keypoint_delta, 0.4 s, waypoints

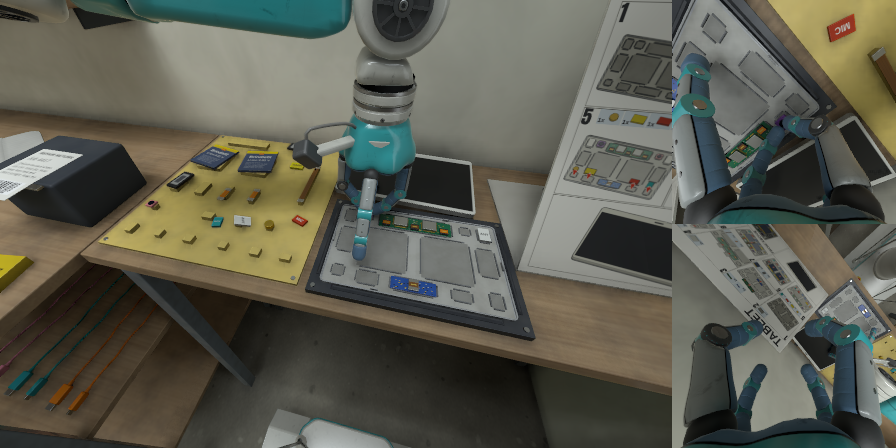R 259 -124 234, 27 96 4, -94 26 23, 60, tips 0 -37 123, 36 0 123, 0 36 123, -36 0 123. L 46 233 261, 0 100 0, -97 0 23, 3, tips 0 8 122, 87 0 116, 0 -8 122, -87 0 116. Base. Head 13 46. Camera 258, 0 72 70, 100 0 0

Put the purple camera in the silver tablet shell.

R500500500496501501505499499t500500500i500500500m500500500r500500500 L500504499505499500496499502t500497499i500500500m500504498r500500499 E499499
